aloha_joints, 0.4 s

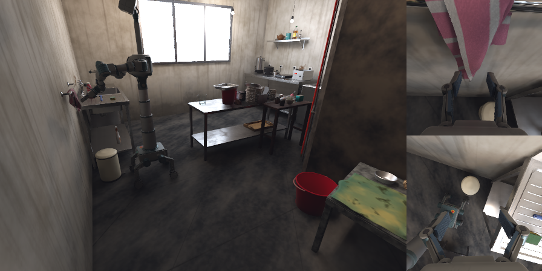R joints 43 53 -33 125 66 -105 31, 435 -261 1167, 24 9 -97, 35 -94 0, 96. L joints 89 17 -123 101 -162 71 -63, 596 49 1077, 85 1 -52, 1 -100 0, 53. Torso joints 559. Base. Camera 374 2269 1537, -40 -82 -40, -90 44 0
[1.559, 0.305, -2.148, 1.757, -2.830, 1.237, -1.097, 0.55, 0.747, 0.919, -0.581, 2.183, 1.158, -1.828, 0.542, 1.00, 0.559, 0.000, 0.000, 0.000]

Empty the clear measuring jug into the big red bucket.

[1.605, 0.369, -2.086, 1.944, -2.633, 1.336, -1.092, 0.61, 0.748, 0.918, -0.582, 2.182, 1.158, -1.828, 0.543, 1.00, 0.559, 0.000, 0.000, 0.000]
